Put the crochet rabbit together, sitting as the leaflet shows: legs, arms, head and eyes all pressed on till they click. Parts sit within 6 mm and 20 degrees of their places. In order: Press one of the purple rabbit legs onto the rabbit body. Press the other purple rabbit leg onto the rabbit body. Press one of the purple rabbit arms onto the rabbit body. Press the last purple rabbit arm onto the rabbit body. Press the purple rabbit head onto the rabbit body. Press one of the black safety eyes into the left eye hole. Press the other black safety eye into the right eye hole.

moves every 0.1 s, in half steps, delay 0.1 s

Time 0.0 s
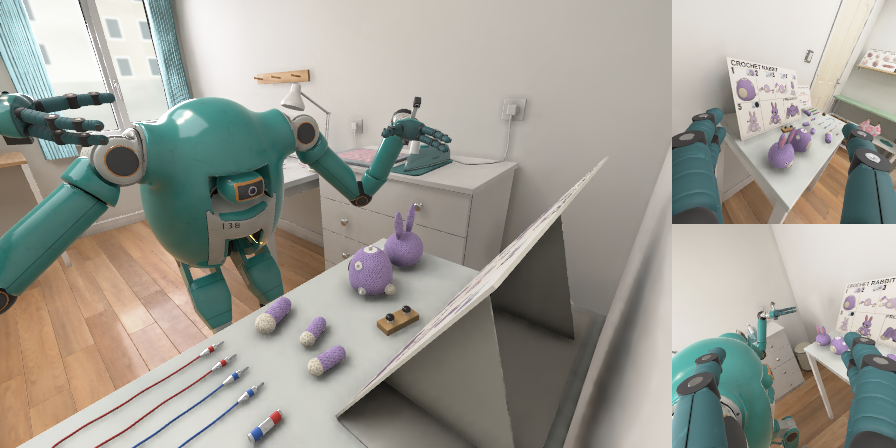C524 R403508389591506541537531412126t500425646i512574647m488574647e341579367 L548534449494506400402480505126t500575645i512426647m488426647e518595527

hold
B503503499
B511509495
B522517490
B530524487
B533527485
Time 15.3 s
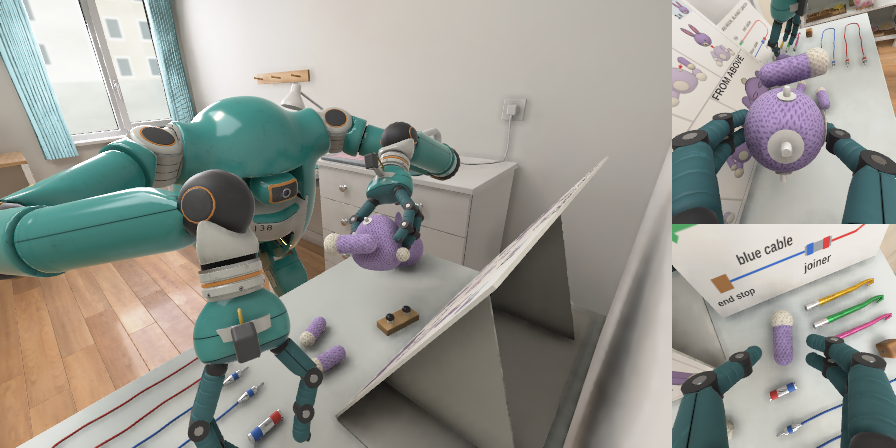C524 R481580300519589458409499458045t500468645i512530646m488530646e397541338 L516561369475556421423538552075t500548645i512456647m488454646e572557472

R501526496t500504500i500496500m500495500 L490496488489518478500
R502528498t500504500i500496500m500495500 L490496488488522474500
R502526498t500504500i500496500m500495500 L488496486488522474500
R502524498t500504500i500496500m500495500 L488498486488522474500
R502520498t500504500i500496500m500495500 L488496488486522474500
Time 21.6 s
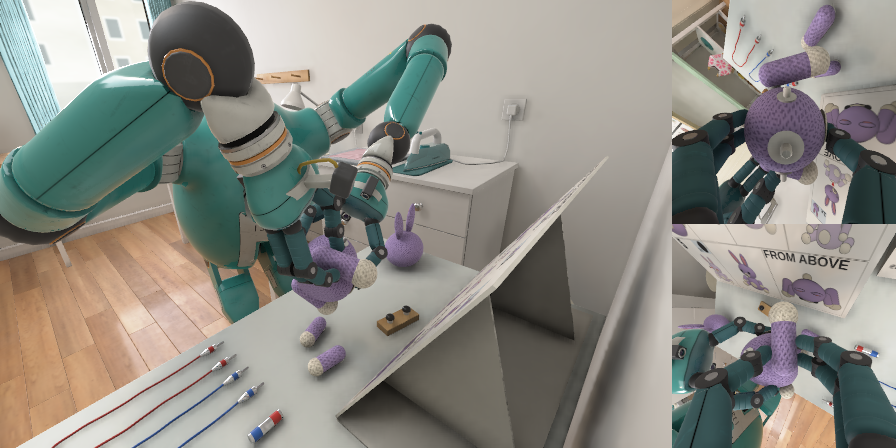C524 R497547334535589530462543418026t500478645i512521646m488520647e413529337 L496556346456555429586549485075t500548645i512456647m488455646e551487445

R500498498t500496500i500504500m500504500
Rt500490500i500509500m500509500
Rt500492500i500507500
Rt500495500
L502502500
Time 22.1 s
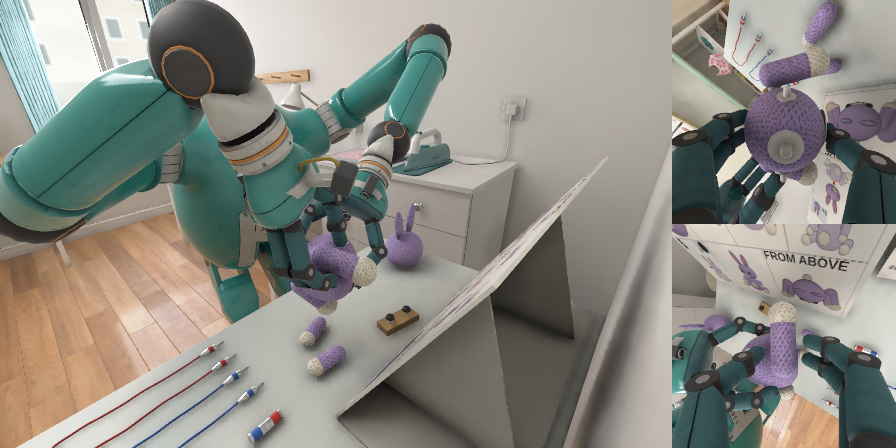C524 R497547333535589530462543418044t500469645i512530646m488529647e413529338 L496556346456554429586549485075t500548645i512456647m488455646e551487445

L506502501
L508502499500498502500
L510500500500496502500
L514502500500496502500
L516502498499496504500
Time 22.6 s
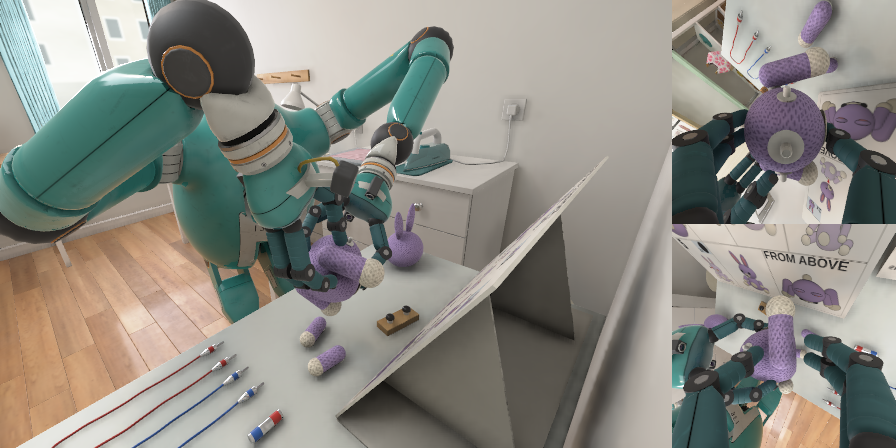C524 R497547333535589530462543418044t500469645i512530646m488530647e413529338 L499556346457554428585550487075t500548645i512456647m488455646e553489447

L521504497501494504500
R500498500 L522504499501494504500
R499486496 L524502502499494504500
R496474487500498502500 L528502504499492504500
R496474475495490505500 L529500508501492504500
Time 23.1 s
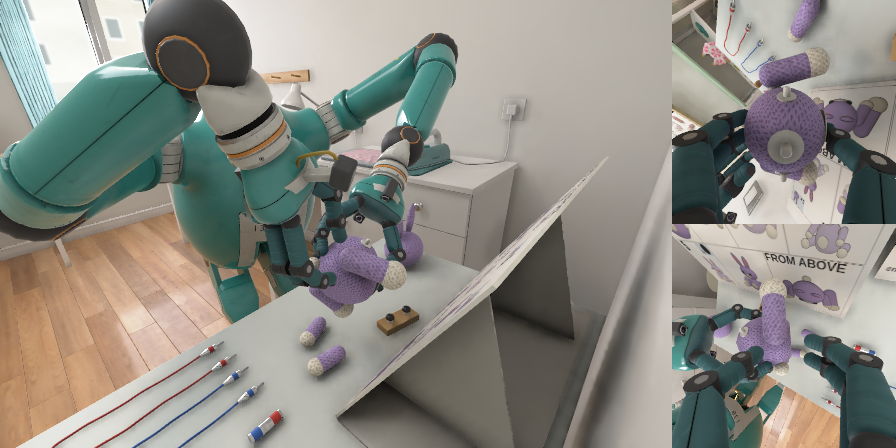C524 R496544332535589530463542417044t500469645i512530646m488530647e414527338 L505557346459552425584554492075t500548645i512456647m488455646e557492449

R495486467493482507500e527466506 L528500512501492506500e515502521
R494512471490476511500e527472506 L528498516499492506500
R498534475488472514500e527480508 L528498518499492504500
R499546478486470514500e527484506 L525498520501492504500
R499548478486470514500e525486508 L525496522501492504500
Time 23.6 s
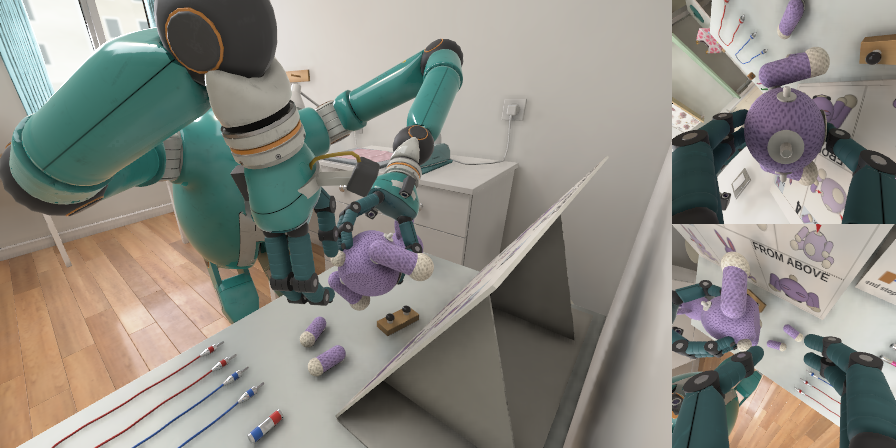C524 R495550324516595526482529406044t500469645i512530646m488530647e422521340 L514557351463551422581558499075t500548645i512456647m488455646e562494456

R499550478486470514500e527490508 L523498524501494504500
R501548482486470514500 L523496524499494504500
R502546490488470514500 L523496524499494504500
R502540500488470514500 L523494524501494504500
R502536510486470512500e514500504 L521496523501494504500
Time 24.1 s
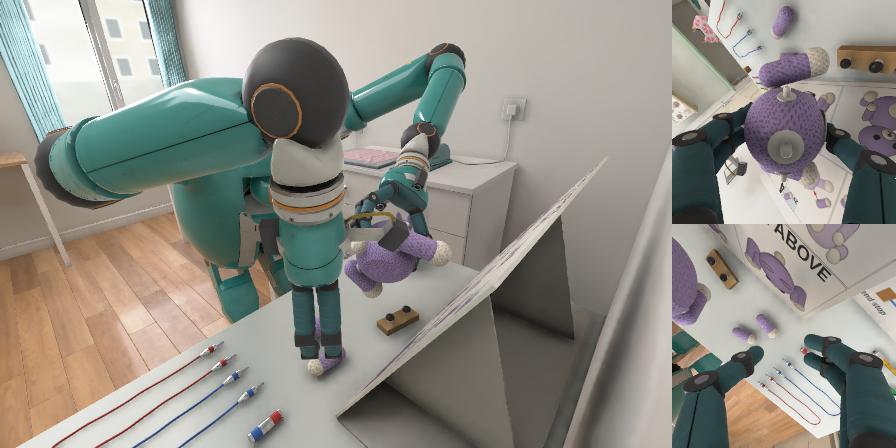C524 R495562321499599517504517402044t500469645i512530646m488530647e429521342 L520556357465550420579561504075t500548645i512456647m488455646e566495465

R503532521486470512500e510492503 L519496523499494504500
R504528529486470514500e512494504 L521496523499492504500
R505530533488470514500e514500504 L522496526501492504500
R505528535488470512500e512496504 L522494526501494504500
R505526535486470512500e511488506 L521494523499494504500
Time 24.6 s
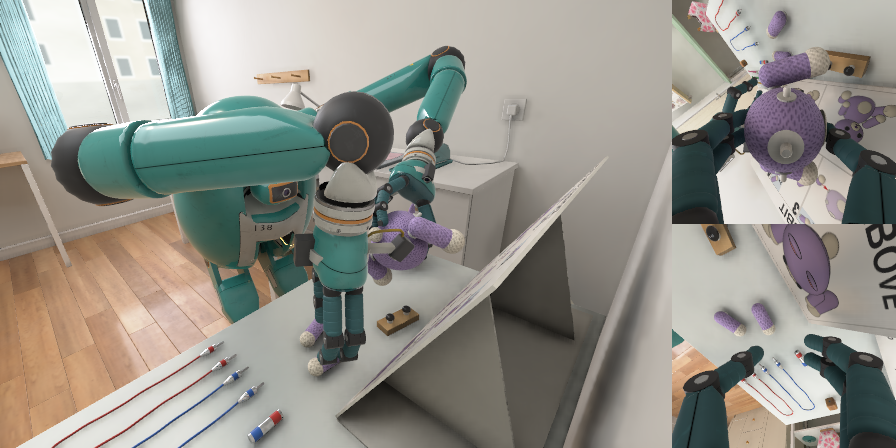C524 R496571329483598499534505406044t500469645i512530646m488530647e432520343 L526555365469548418576565510075t500548645i512456647m488455646e569496475

R505526535488470514500 L521496523499494504500
R505526535488470514500 L521496523501494504500
R503526531488472512500 L517498521502496502500
R502522529490476511500e515492508 L515496519500496502500
R501516520493482509500e515486508 L516496517500496502500
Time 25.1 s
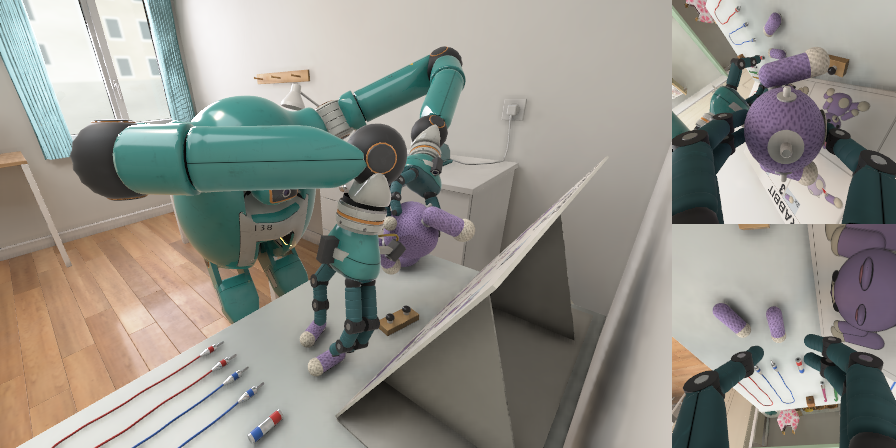C524 R496578337473595482557501418044t500469645i512530646m488530647e437518345 L531554371472548417573567513075t500548645i512456647m488455646e571496483

R502510514495488505500e511490506 L514498514500496502500
Re506494503 L512498514502496502500
L510494512500496502500
R500500500 L507498509500498502500
L507502507500498502500
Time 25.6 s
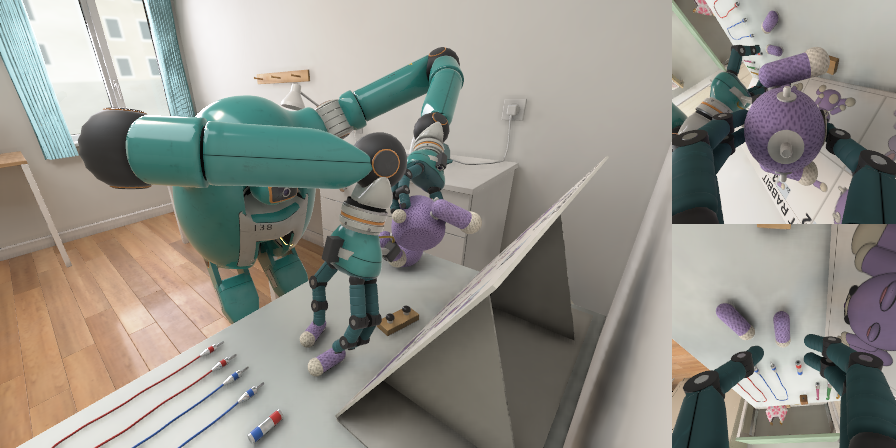C524 R496579338472594480560501420044t500469645i512530646m488530647e438517346 L534553374473547416571568516075t500548645i512456647m488455646e571496488

L505498505
L503498505
L502498502
L502500502
hold
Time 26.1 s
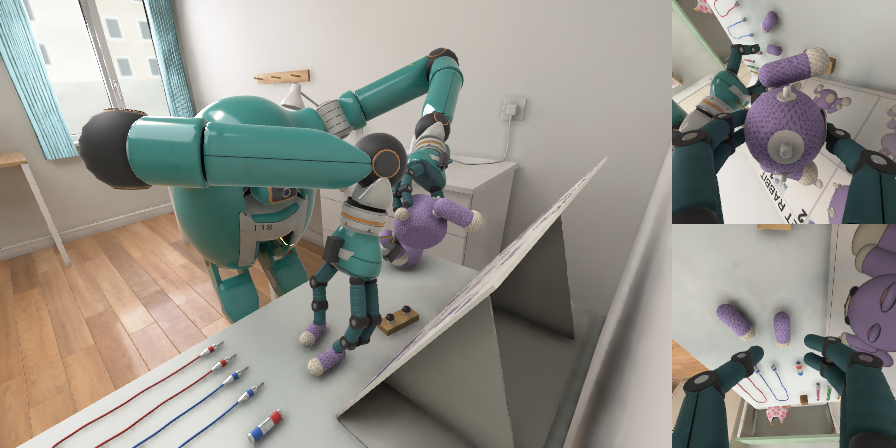C524 R496579338472594480559501420044t500469645i512530646m488530647e438517346 L535553375473547416571568516075t500548645i512456647m488455646e571496489

hold
R500508500t500504500i500496500m500495500
R500516500
R498522502t500504500i500495500m500495500
R498526502t500504500i500496500m500495500
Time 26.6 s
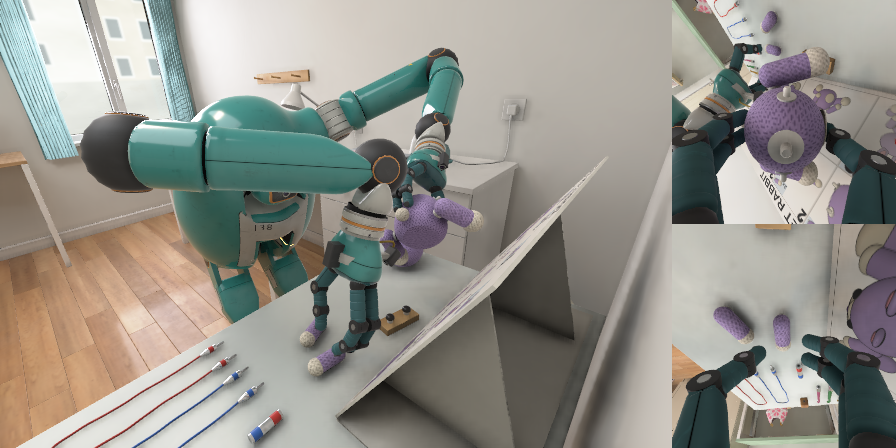C524 R496582338472594480559501420037t500472645i512526646m488526647e438518346 L535553375473547416571568516075t500548645i512456647m488455646e571496489

R500528500t500504500i500496500m500495500
R500528500t500504500i500496500m500495500
R498526502t500504500i500496500m500495500
R498522502t500504500i500496500m500495500
R500516502t500504500i500496500m500495500
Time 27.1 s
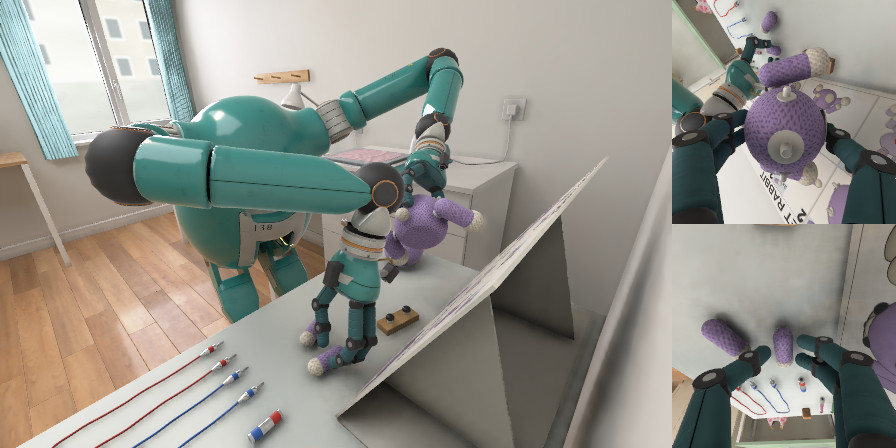C524 R496589338472594480559501419025t500478645i512521646m488519647e438522345 L535553375473547416571568516075t500548645i512456647m488455646e571496489

R500510500t500504501i500496501m500495500
Rt500504501i500496501m500495500
Rt500499500i500495500m500499500
Ri500494499m500500499
Rt500506498i500496498m500495498
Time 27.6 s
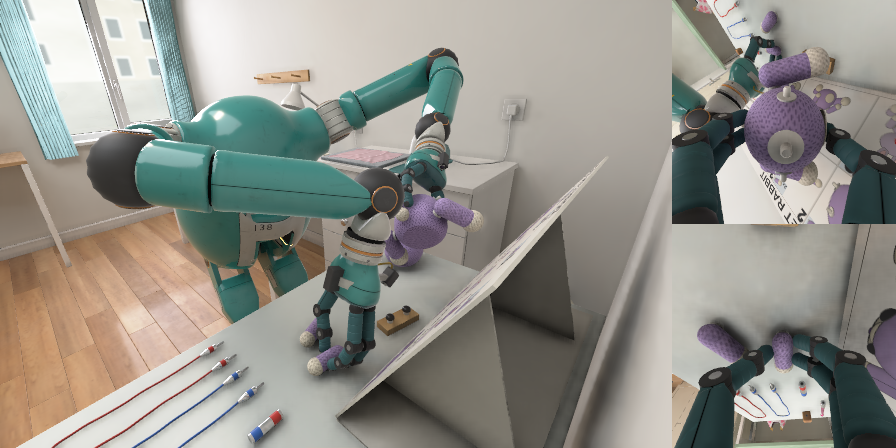C524 R496590338473594480559500419020t500479646i512516647m488516647e439522345 L535553375473547416571568516075t500548645i512456647m488455646e571496489

Rt500517494i500491496m500488496
Rt500525489i500485494m500482493
Rt500526488i500482493m500480492
R500500500 L498500498502498502500
R500486500 L495502495501494504500
R500468500500500498500t500522490i500484493m500482492 L491504493501488506500
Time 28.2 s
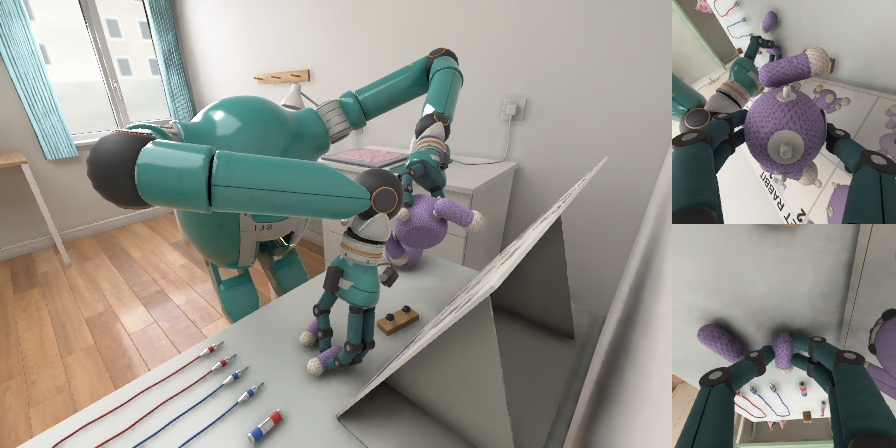C524 R496590339472594480559501419015t500483645i512516646m488514647e438522345 L535553374474547416570569517075t500548645i512456647m488455646e571497489

R498452502503502490500t500517493i500487495m500485494 L489508492500480512500
R495444505509504481500 L484508487502474516500
R491454505512504472500 L482508485501470518500
R491470505515504468500t500519492m500484493 L480508483501468518500
R491478507517506468500t500520491i500485494m500483493 L480510483501468520500
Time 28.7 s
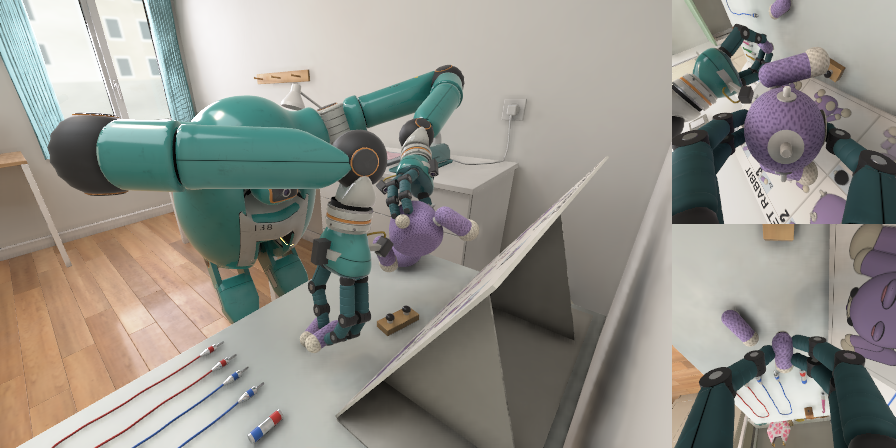C524 R495578340488599487557496418016t500482645i512516646m488515647e425517341 L531556371487546412554578532075t500548645i512456647m488455646e575510483

R491480509517506468500t500517493i500487495m500485494 L482510483501468518500
R491480509515506466500t500519492i500486495m500484493 L482512485501468518500
R491480507515506466500 L478510483501468518500
R491480507515506468500t500517493i500487495m500485494 L480510483501468518500
R491480507515506468500 L480512483501468518500
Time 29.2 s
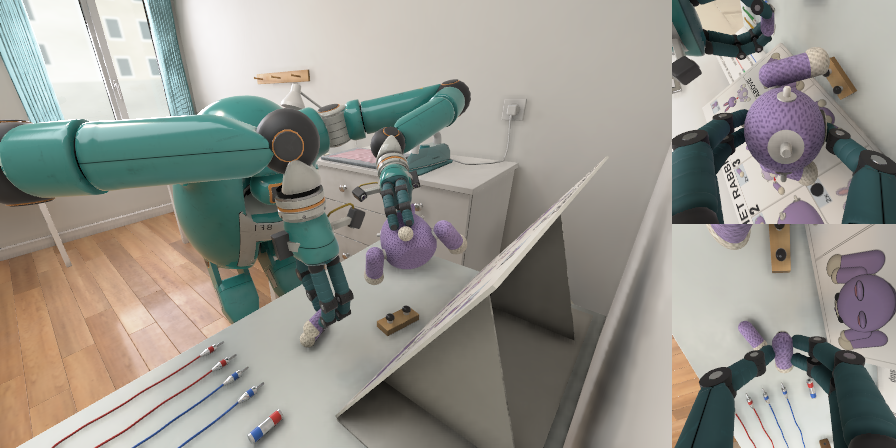C524 R493572342519598502551492414016t500483645i512516647m488514647e405518338 L526558366506546411527585546075t500548645i512456647m488455646e574517468

R491482507517504468500 L480510483501470518500
R491482509517504466500 L480510483501468520500
R491482509515506466500t500520492i500485495m500483493 L482510483503468521500
R491482509515506468500t500519492i500486495 L482510483503470519500
R493482509515506468500t500517493i500487495m500484494e435502514 L481510481501468518500
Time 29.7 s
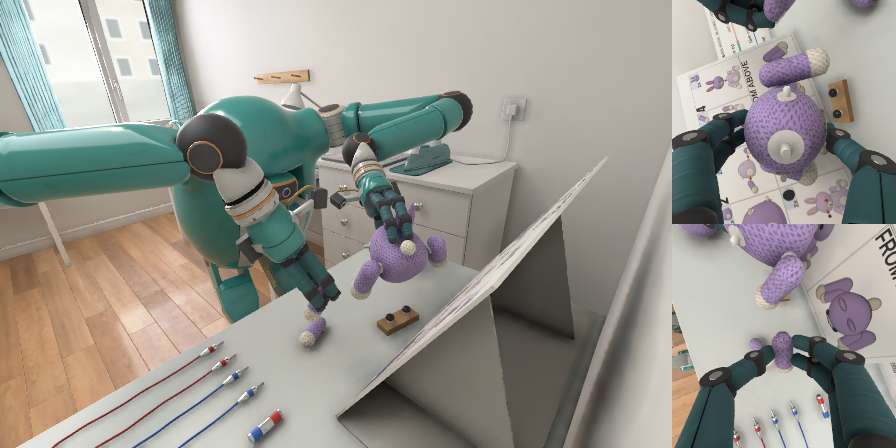C524 R491566345549586514543490410016t500482645i512516647m488514647e387521340 L522562361522550416495586550075t500548645i512456647m488455646e568522452

R493482507515506466500e439500517 L481512481501468518500
R493482507515504466500 L482510483502470516500e467508448
R495482509515504468500 L484506485502474514500
R508488513514504472500m500484493 L487504490502480512500
R522498515512504477500 L493504493501486508500
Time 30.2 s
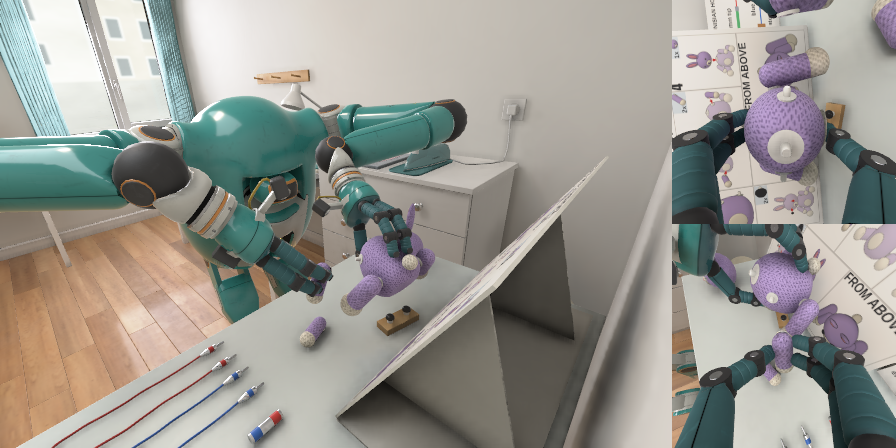C524 R491560347575563522535491407016t500482645i512516647m488514647e373522344 L517564357536556426466582546075t500548645i512456647m488455646e560525439

R530504515506502487500
R531506511 L498500500
R519504505500500498500
hold
L500500500
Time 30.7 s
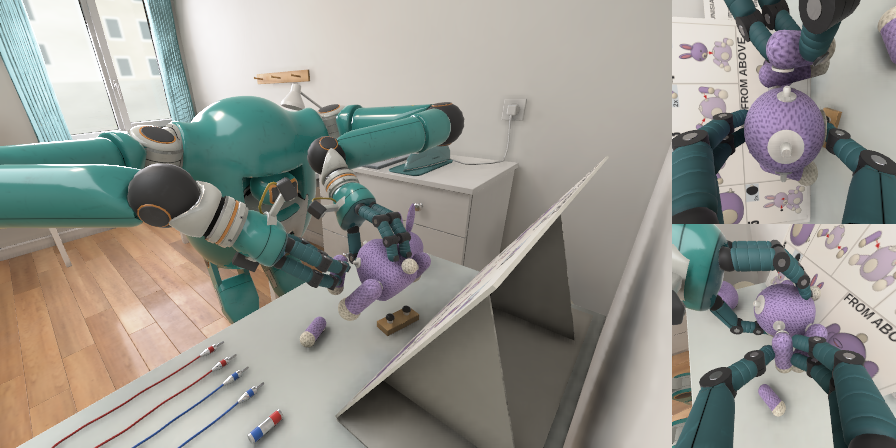C524 R497561350579557523534492406016t500482645i512516647m488514647e376525342 L517565356537557427464582545075t500548645i512456647m488455646e559526437

hold
hold
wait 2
R503504507502502502500
R506506513504504503500
R508504511
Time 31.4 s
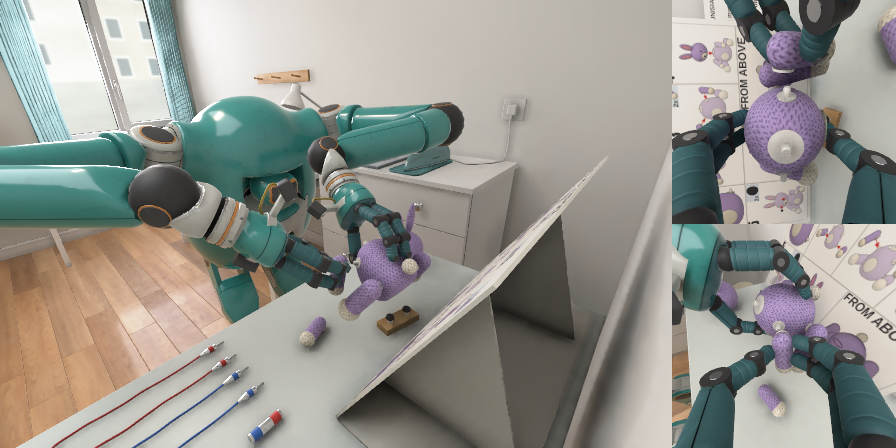C524 R497562351578558523533493406016t500482645i512516647m488514647e377525342 L517565356537557427464582545075t500548645i512456647m488455646e559526437

R507502505
R508502503
R510502503
R510502503
R510502503
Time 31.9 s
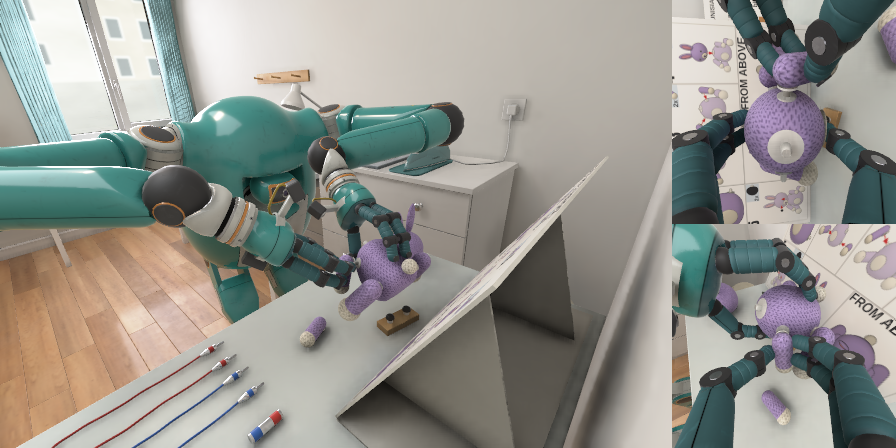C524 R499562352578558523532494406016t500482645i512516647m488514647e379526341 L517565356537557427464582545075t500548645i512456647m488455646e559526437

R512504504
R512504504
R508502503t500518493m500483493
Rt500521491i500485494m500481491
Rt500523490i500483493m500479490
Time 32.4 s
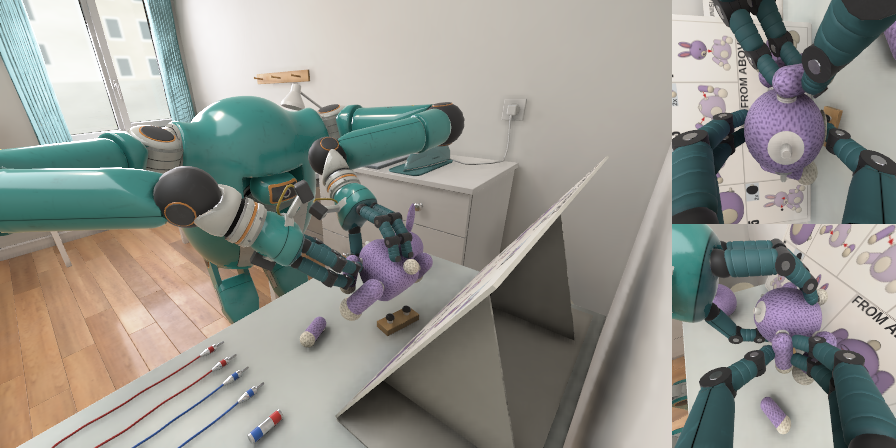C524 R501563353578558523532494405015t500482645i512515646m488514646e381526341 L517565357538557427464582545075t500548645i512456647m488455646e559526438

Rt500524489i500482493
Rt500518492i500487495m500484493
R502500500t500506498i500495499m500494498
R500500500t500499500i500501500m500501500
R496500499t500498500i500502500m500502500
R494500499t500497500i500504500m500503500
Rt500496500i500504500m500504500
R496498499t500488500i500512500m500514500
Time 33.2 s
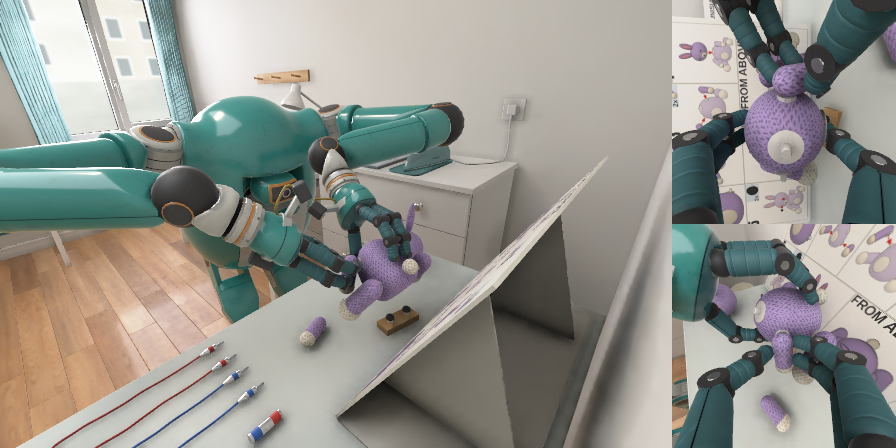C524 R501563352578558523532494406022t500479646i512518647m488517647e380526341 L517565356537557426464582545075t500548645i512456647m488455646e559526437

R484492496t500490500
R471488492500498502500t500493500 L500498500500500502500
R454498495497492506500m500504500 L500498500501496506500
R443514501494484511500 L504498503502492510500
R452530511490476515500 L506496503504488517500
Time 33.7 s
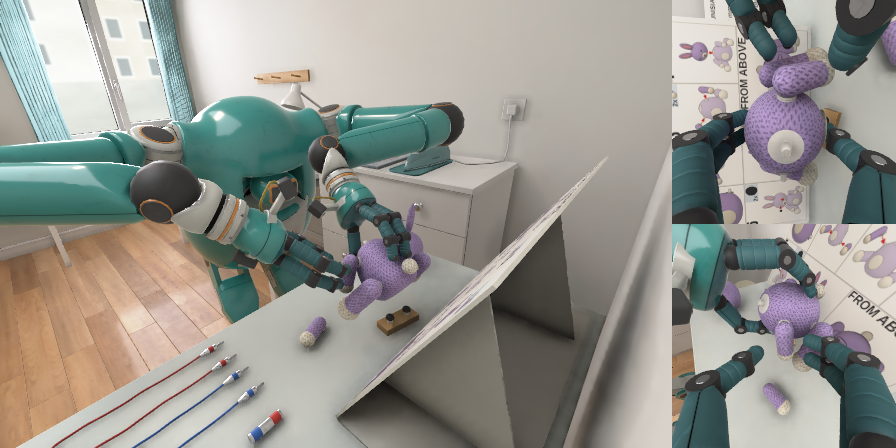C524 R493562351576561525536493407044t500469646i512529647m488530647e373524343 L517565357537558428460580544075t500548645i512456647m488455646e559526438

R467544517487472518500 L508494503505484521500
R481544515487472520500e526502490 L510494503506484525500
R488538510487472520500 L510494503506482527500
R495528503487472520500 L508492503506482527500
R501520496487472520500 L507492505508482528500
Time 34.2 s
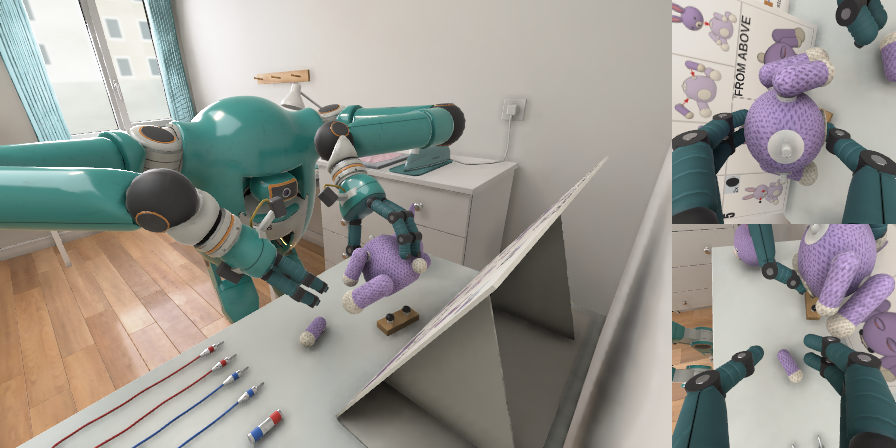C524 R485573355556576534560491421044t500469646i512530647m488530647e379526341 L519563358532570436437566540075t500548645i512456647m488455646e561527439

R505514493485472520500 L509492505506482529500
R507512491485472520500 L509494505506480529500
R509508491487474520500 L510494503506480527500
R509508491487474520500 L508492503506482527500
R507510491487474518500 L510492503506482527500
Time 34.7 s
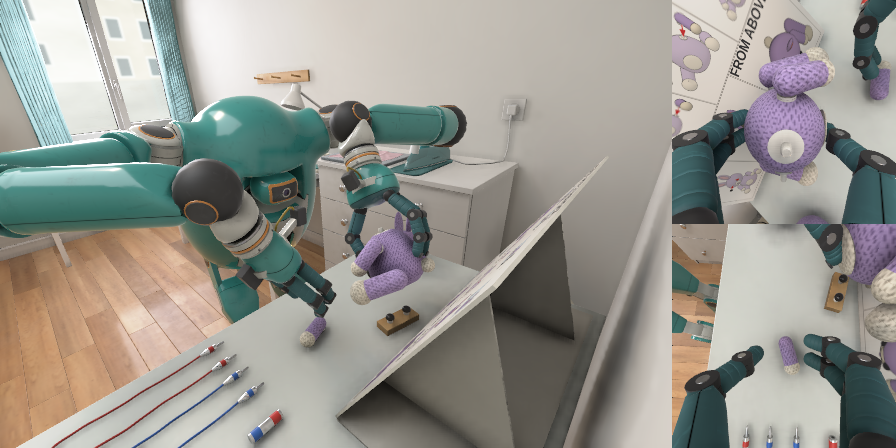C524 R486577353532588534580495440044t500469646i512530647m488530647e395527338 L521562359522581445415544530075t500548645i512456647m488455646e562528442

R507508493487478516500 L509494505506482527500
R505506495490484513500 L509494505506482527500
R503504496495488507500 L510492503506482527500
R502502498497494504500 L510492503506482527500
L509494505506482527500
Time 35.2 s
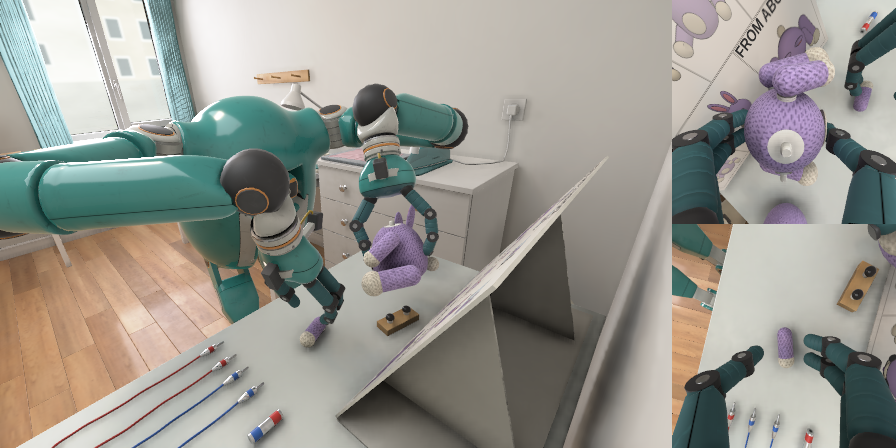C524 R487579351515594531589500455044t500469646i512530647m488530647e404527337 L523560361508588452403518516075t500548645i512456647m488455646e564530445

L509494505506482525500
L508496503505484523500
L506498503504490517500
L504498503502494510500
L502498500501496504500
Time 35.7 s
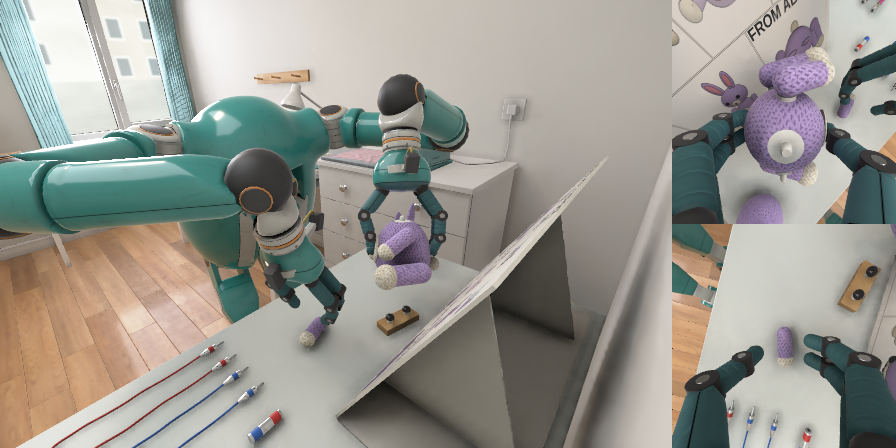C524 R487579351515594530589500455044t500469646i512530647m488530647e404527337 L525559362496590457400497503075t500548645i512456647m488455646e566532447

L500498500
L498498500500500500500
hold
L500500500
hold
R500504500t500506500i500494500m500495500
R500510502
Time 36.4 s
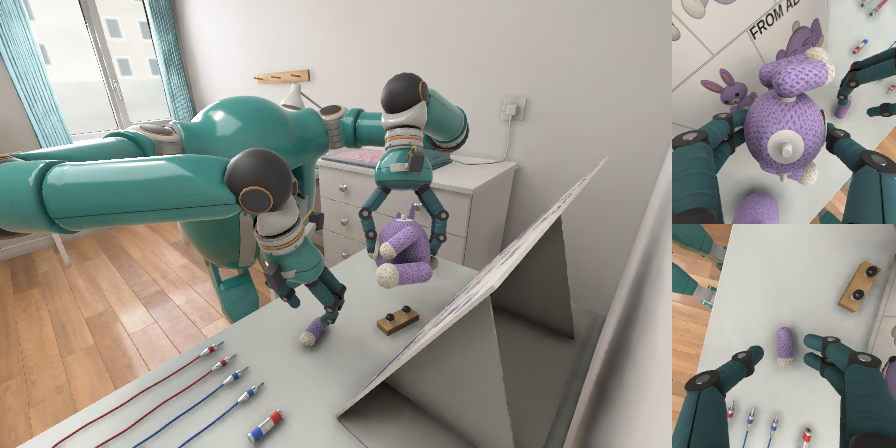C524 R487579351515594530589500455044t500469646i512530647m488530647e404527337 L525559362495590457400495502075t500548645i512456647m488455646e566532447

R502516502t500506500m500495500
R503522505t500506500i500494500m500495500
R503526505t500506500i500494500m500495500
R501528504t500506500i500494500m500495500
R501526504t500506500i500494500m500495500
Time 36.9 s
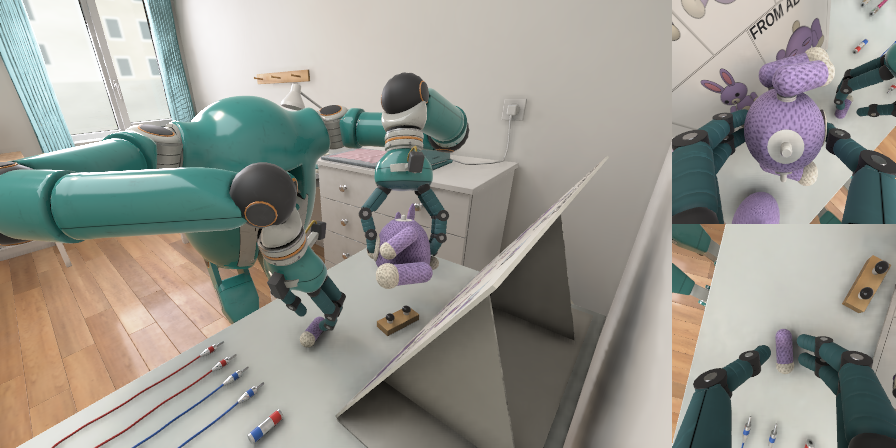C524 R488584352515594530589500455026t500479646i512520647m488522647e404530337 L525559362495590457400495502075t500548645i512456647m488455646e566532447

R501522504t500506500i500494500m500495500
R501518504t500506500i500494500m500495500
R502512502t500506500i500494500m500495500
Rt500500499i500494500m500499500
R502508500t500506497i500496498m500495498
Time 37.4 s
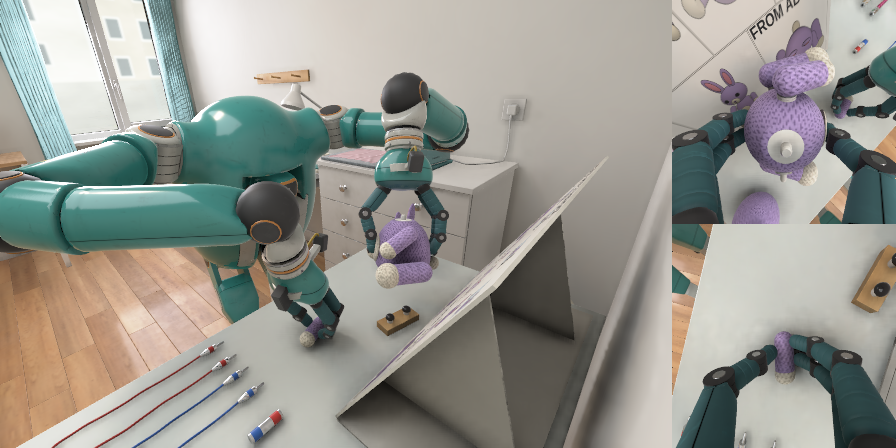C524 R488588353515594530589500455015t500484646i512513648m488518647e405531337 L525559362495590457400496502075t500548645i512456647m488455646e566532447

Rt500515493i500490495m500488495
R500508502t500524489i500484492m500482493
Rt500526487i500483492m500481492
Rt500525488
Rt500524488i500482492
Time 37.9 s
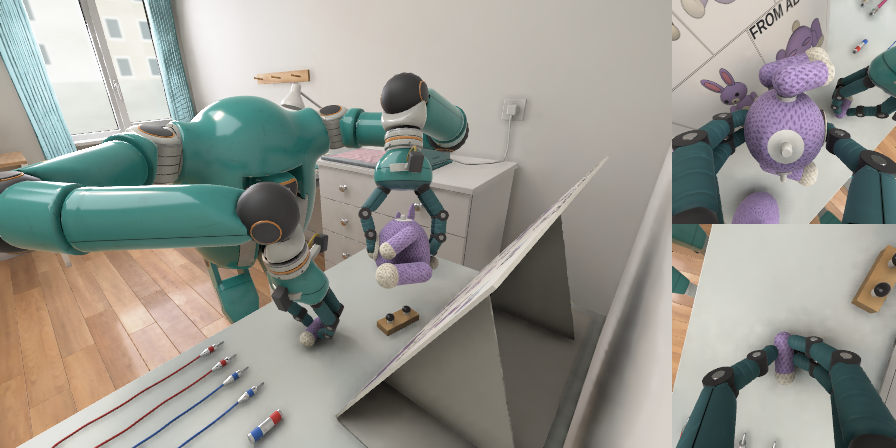C524 R488589353515594530589500455012t500485645i512512647m488517646e405532337 L525559362495590457400496502075t500548645i512456647m488455646e566532447

hold
R500500500e500492500 L500498500501498504500
R500488500 L500498498503496509500
R501470508498500498500 L499498496502492512500
R499452522493502495500 L495496495503486519500
R494448540487506494500t500510496m500491497 L495494495506482525500
